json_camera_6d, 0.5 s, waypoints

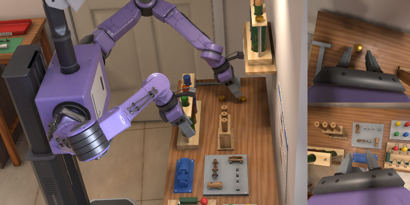R 116 85 1691, 54 64 55, 14 58 -80, 44. L 339 -50 2058, 56 68 48, -7 61 -79, 43. Base. Camera 1288, -13 -79 -60
{"right": {"position": [0.116, 0.085, 1.691], "rotation": [0.832, -0.510, -0.218, 0.144, 0.578, -0.803], "gripper": 0.044}, "left": {"position": [0.339, -0.050, 2.058], "rotation": [0.828, -0.403, -0.390, -0.074, 0.611, -0.788], "gripper": 0.043}, "base": [0.000, 0.000, 0.000]}

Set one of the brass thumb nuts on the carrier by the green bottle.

{"right": {"position": [0.110, 0.094, 1.681], "rotation": [0.836, -0.493, -0.242, 0.112, 0.584, -0.804], "gripper": 0.044}, "left": {"position": [0.331, -0.063, 2.077], "rotation": [0.830, -0.424, -0.364, -0.037, 0.608, -0.793], "gripper": 0.043}, "base": [0.000, 0.000, -0.058]}
